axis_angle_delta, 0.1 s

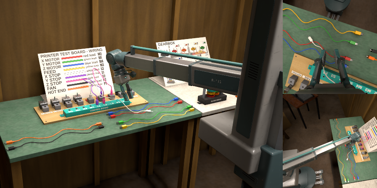R 742 213 911, -33 -21 -92, -38 92 -8, 24. Base. Camera -798 1046 1691, 79 -47 -40, -49 -87 4

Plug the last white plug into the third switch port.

position: -0.3 -5.2 -1.7; rotation: -0.28 0.50 0.82 19.5
base: 0.0 0.0 0.0
